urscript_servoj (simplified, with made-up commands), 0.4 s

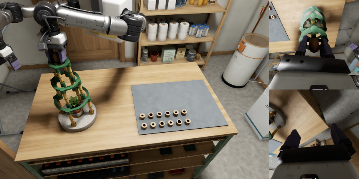R joints 100 36 -90 77 96 -97 42, 618 -235 281, 0 0 -100, 0 -100 0, 94. L joints 113 21 -87 71 99 -104 67, 606 120 429, 13 4 -99, 28 -96 0, 40. Torso joints 357. Base. Camera 1030 642 882, -63 -26 -73, -40 92 2
right: servoj([1.7408, 0.6223, -1.5727, 1.3479, 1.6840, -1.6962, 0.7326])
right: rq_move(0)
left: servoj([1.9671, 0.3694, -1.5209, 1.2359, 1.7325, -1.8155, 1.1646])
left: rq_move(146)
set_torso([0.357])
set_base([0.000, 0.000, 0.0000])

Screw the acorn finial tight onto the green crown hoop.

left: servoj([1.9772, 0.3327, -1.5649, 1.1162, 1.8643, -1.8595, 1.1069])
set_base([0.000, 0.000, 0.0004])
